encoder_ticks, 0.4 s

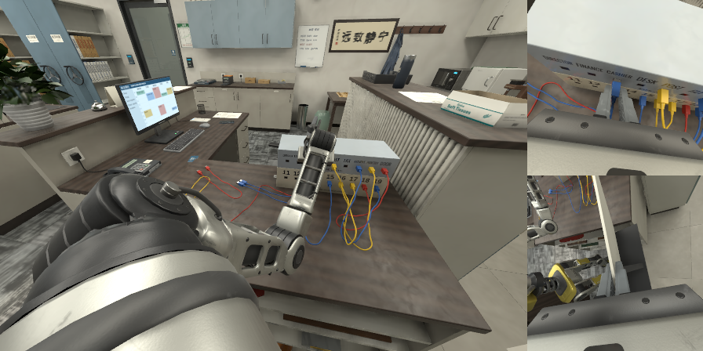R joints 131 65 -121 81 -42 88 -35, 452 -324 329, 4 58 -81, 77 -54 -35, 4. L joints 39 1 22 91 -28 -87 14, 567 438 149, 47 47 -75, 71 -71 0, 14. Torso joints 462. Base. Head 55 35. Camera 90 71 502, 47 67 -57, 82 -57 0
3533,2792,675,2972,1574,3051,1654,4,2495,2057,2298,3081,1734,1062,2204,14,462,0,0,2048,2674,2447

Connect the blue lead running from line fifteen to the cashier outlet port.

3530,2786,675,2965,1580,3054,1655,0,2511,2073,2306,3039,1742,1088,2207,0,462,0,0,2048,2674,2447
